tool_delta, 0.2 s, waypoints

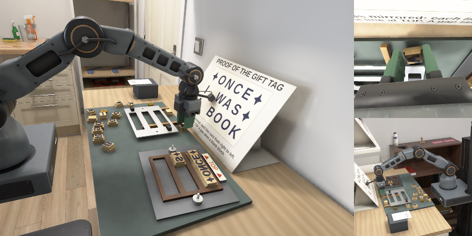R 61 375 714, 0 100 0, 56 0 -83, 34. Base. Camera 421, 4 45 89, 100 -8 0

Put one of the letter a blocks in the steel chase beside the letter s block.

R500500508500501500484 B500500500
